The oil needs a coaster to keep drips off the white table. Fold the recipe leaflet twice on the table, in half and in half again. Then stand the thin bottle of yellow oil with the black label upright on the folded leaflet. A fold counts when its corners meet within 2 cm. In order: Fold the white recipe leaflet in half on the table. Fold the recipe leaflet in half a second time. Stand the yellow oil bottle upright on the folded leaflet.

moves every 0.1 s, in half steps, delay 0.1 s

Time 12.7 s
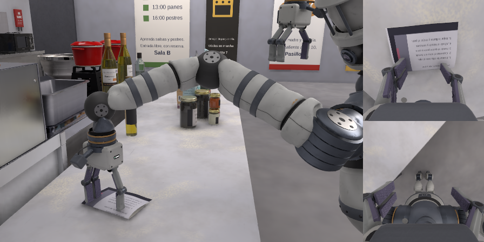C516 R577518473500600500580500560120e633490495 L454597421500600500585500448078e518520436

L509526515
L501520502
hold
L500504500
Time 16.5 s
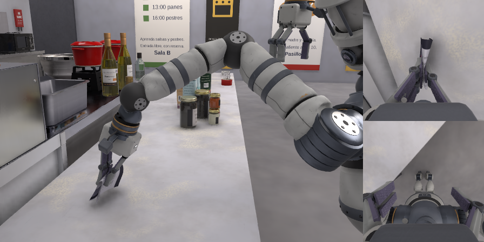C516 R577518473500600500580500560120e633490495 L451588431461591511587540473002e533509443

L523526500506490518500e523490508
L529526493
L522518495
hold
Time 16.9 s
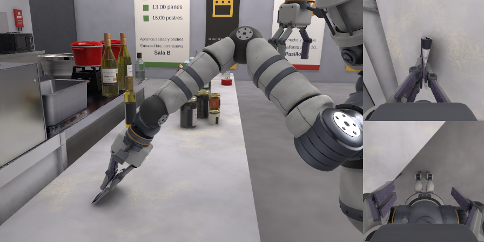C516 R577518473500600500580500560120e633490495 L454592432449585511583553481002e538507444

hold
hold
L500502500500500500540
L500500500500500500540
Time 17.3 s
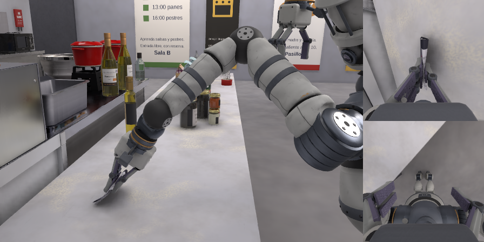C516 R577518473500600500580500560120e633490495 L456594431449585511583553482002e538507444

L500500500500500500540
L500500500500500500540
L500500500500500500540
L500500500500500498535
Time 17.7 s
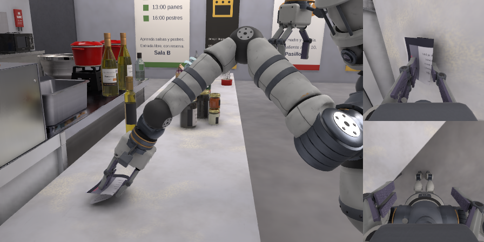C516 R577518473500600500580500560120e633490495 L456594432449585511583553482042e538507444

hold
L500500500500500500500
hold
hold
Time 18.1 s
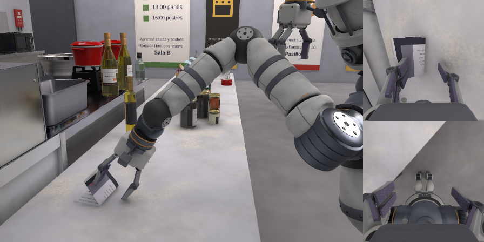C516 R577518473500600500580500560120e633490495 L456594431449585512583552482078e538507444

L502498499499500498500
L519486497498498491500
L534468494499492481500
L530456497501472465500e518506517
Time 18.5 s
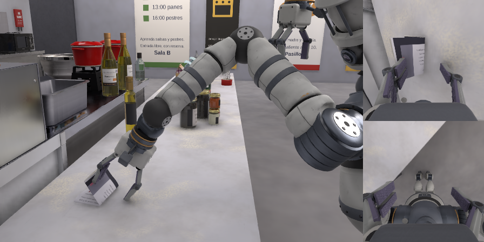C516 R576518473500600500580500560120e633490495 L457593431450586511584551481077e539506444

L511452497501450453500e489532520
L497464497503428453500e466552520
L490478498507412463500
L490490500511402474500
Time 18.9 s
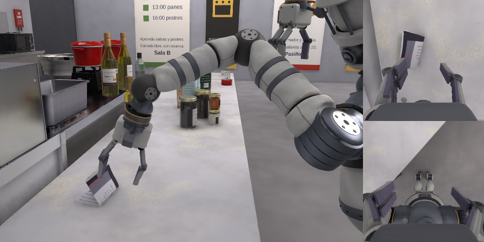C516 R576518473500600500580500560120e633490495 L460585431472596502596528507077e539510447

L489494501513400481500
L489498501513398483500e457532489
L489498503513400483500e458534487
L489498503512406484500
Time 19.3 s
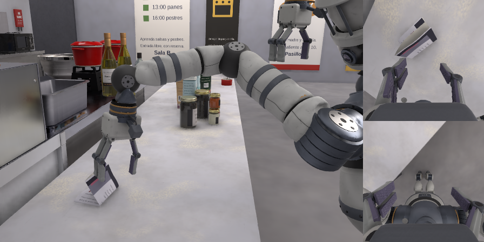C516 R576518473500600500580500560120e633490495 L459583431488599496575512565077e531516447

L489498503512416486500
L492500500509438490500
L494500500505462495500
L498500501502482499500
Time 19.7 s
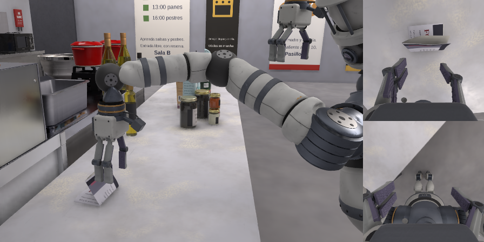C516 R576518473500600500580500560120e633490495 L457583431499600499529501596077e524521443

hold
hold
hold
L493530511500504500500
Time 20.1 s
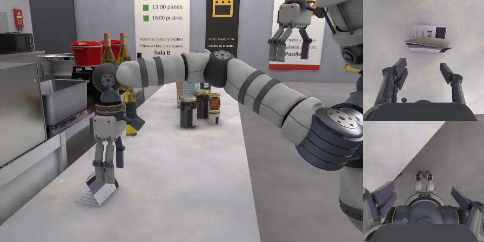C516 R576518473500600500580500560120e633490495 L456583431500600500521500598077e523521442

L487560519500508500500e486536507
L478572523e479550503
L473556518
L471538509
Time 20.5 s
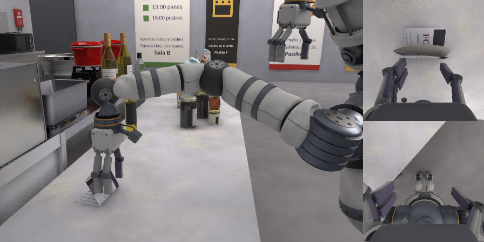C516 R576518473500600500580500560120e633490495 L454592435500600500525500597077e521526443

L476536506
L484532504
L493528504
L498514500
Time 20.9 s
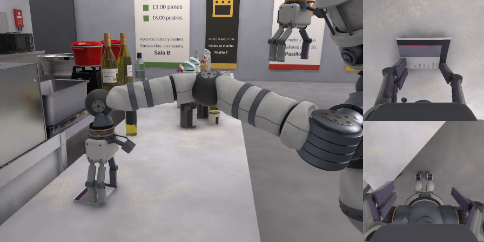C516 R576518473500600500580500560120e633490495 L450599436500600500525500597077e516532440

L498506500
hold
hold
hold
Le497492495
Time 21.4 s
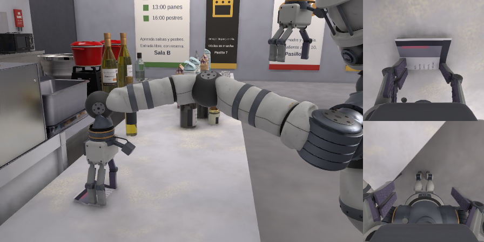C516 R577518473500600500580500560120e633490495 L449600436500600500525500597077e516533440

L500506498e496472484
Le489452468
Le488450456
Le485456451
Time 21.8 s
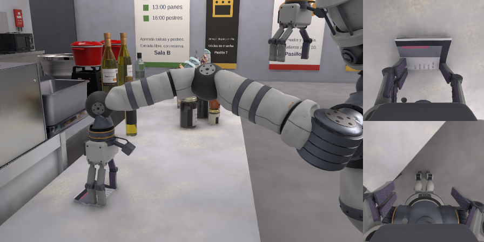C516 R577518473500600500580500560120e633490495 L449600436500600500525500597077e516528438

Le486466455
Le483462452
Le467436401
Le464446396
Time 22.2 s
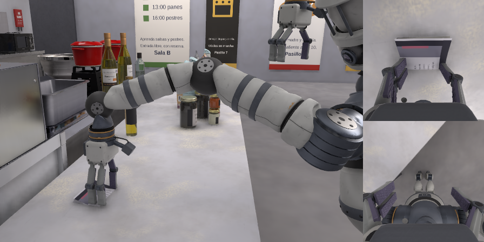C516 R577518474500600500580500560120e633490495 L450600436500600500524500597078e515524434

Le473474417
Le478492439
R504502507 L498490501e483494446
R518506517 L498456500e495484464
